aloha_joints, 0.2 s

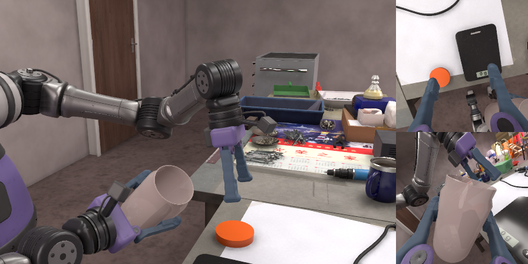R joints 57 30 -76 105 -132 4 -123, 494 88 929, 34 94 0, 68 -25 -69, 85. L joints 74 24 -51 78 60 -105 42, 621 186 936, 23 -6 -97, 3 -100 7, 100. Torso joints 134. Camera 774 -462 1240, -33 90 -28, 94 34 0
[1.293, 0.426, -0.886, 1.363, 1.049, -1.829, 0.741, 1.00, 0.996, 0.515, -1.319, 1.837, -2.299, 0.077, -2.140, 0.85, 0.134]

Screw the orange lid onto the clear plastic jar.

[1.250, 0.517, -0.925, 1.355, 1.107, -1.827, 0.841, 1.00, 1.003, 0.516, -1.329, 1.837, -2.367, 0.070, -2.204, 0.76, 0.135]
